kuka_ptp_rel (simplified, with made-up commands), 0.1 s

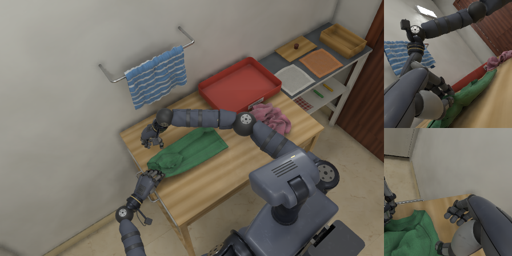R joints 100 -7 -95 41 96 -65 11, 658 118 928, -11 -8 -99, 77 62 -14, 45, tips 15 17 125, 21 77 126, 4 77 125, -13 77 122, -28 79 110. L joints 28 48 -27 89 143 -56 -83, 541 176 867, 23 -80 -56, -17 53 -83, 0, tips 16 -49 121, 21 -61 126, 3 -54 124, -12 -51 121, -27 -53 109. Torso joints 556. Base. Camera -90 379 2099, 49 -31 -81, -62 -78 -8

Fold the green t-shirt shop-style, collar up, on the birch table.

R: GRIP(45.1)
L: PTP_REL {A1 1.11, A2 -1.12, A3 -0.78, A4 -0.67, A5 -0.73, A6 -0.38, A7 0.38}
SET_base({forward 0.0, left 0.0, turn_left 0.85})
